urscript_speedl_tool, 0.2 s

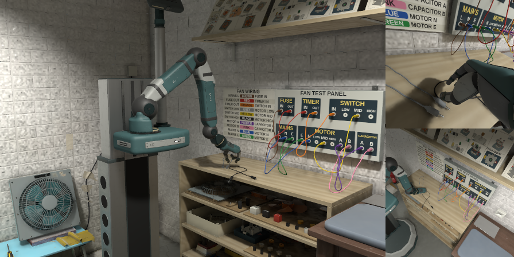R 203 416 1777, 4 87 49, 100 0 -8, 13, tips 15 27 124, 15 67 126, 6 43 74. Base. Camera 457, 0 14 99, 100 1 0

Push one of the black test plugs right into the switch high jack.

speedl(in_tool([-0.010, -0.060, 0.018, 0.04, 0.00, -0.07]), a=5)
rq_move(241)
set_thumb([0.001, 0.024, 0.000])
set_index([0.001, -0.031, 0.002])
set_middle([0.000, 0.000, 0.000])
set_base([0.000, 0.000, 0.00])
